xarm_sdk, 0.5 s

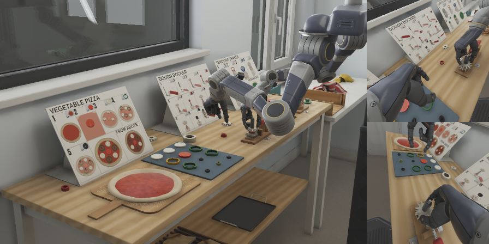R 416 5 76, -27 20 -94, 66 75 -3, 24, tips 15 20 125, 15 73 126, 7 44 64, -10 42 57, -22 41 52. L 445 217 159, -17 -30 -94, -87 49 0, 23, tips 15 -20 124, 15 -74 125, 7 -44 73, -10 -40 65, -21 -39 59. Base. Camera -452 1774 713, 55 -78 -31, -82 -57 0
right.set_servo_cartesian([415.6, 4.9, 75.6, -178.1, -19.7, 138.3])
right.set_gripper_position(215)
right.move_thumb(14.8, 19.6, 124.7)
right.move_index(14.9, 73.4, 126.2)
right.move_middle(6.7, 44.4, 64.1)
right.move_ring(-10.3, 42.5, 57.2)
right.move_little(-21.7, 41.4, 52.3)
left.set_servo_cartesian([444.7, 217.5, 158.9, -179.9, -20.1, -119.2])
left.set_gripper_position(204)
left.move_thumb(15.1, -20.5, 124.3)
left.move_index(15.1, -73.5, 125.0)
left.move_middle(6.8, -43.6, 73.2)
left.move_ring(-10.2, -40.1, 65.3)
left.move_little(-21.2, -38.8, 59.0)
base.move(0.0, 0.0, 0.0)

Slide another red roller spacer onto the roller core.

right.set_servo_cartesian([477.4, -42.4, 96.5, -178.6, -19.9, 129.1])
right.set_gripper_position(397)
right.move_thumb(14.8, 5.6, 124.7)
right.move_index(14.9, 87.4, 125.2)
right.move_middle(5.8, 43.4, 73.2)
right.move_ring(-10.2, 40.8, 62.1)
right.move_little(-21.0, 39.0, 58.4)
left.set_servo_cartesian([491.4, 122.7, 104.2, -179.7, -19.8, -129.5])
left.set_gripper_position(217)
left.move_thumb(15.1, -19.5, 124.3)
left.move_index(15.2, -74.5, 125.0)
left.move_middle(5.8, -43.5, 73.8)
left.move_ring(-10.2, -40.1, 66.3)
left.move_little(-21.2, -38.8, 60.0)
base.move(-0.1, 0.0, 0.0)
